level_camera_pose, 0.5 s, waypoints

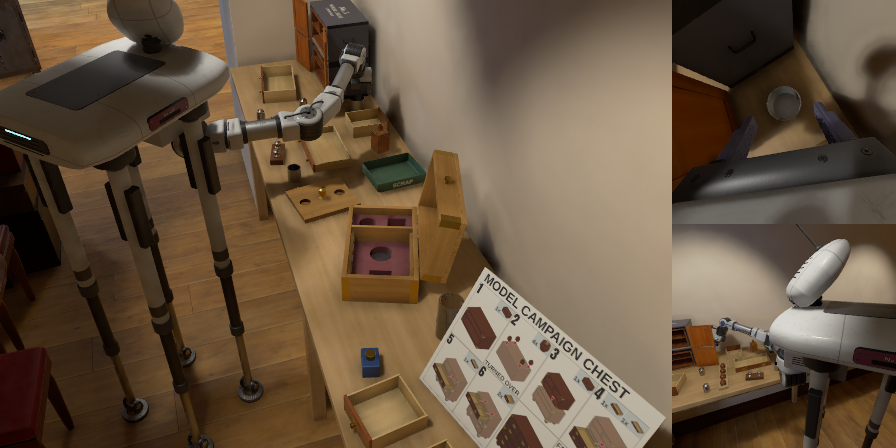R 49 1026 2107, 4 86 50, 100 0 -7, 80. Base. Camera 1115, -2 62 79, 100 3 0
R512756777504586550600500493080 B500500500

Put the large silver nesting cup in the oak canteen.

R512768783503586551600500493080
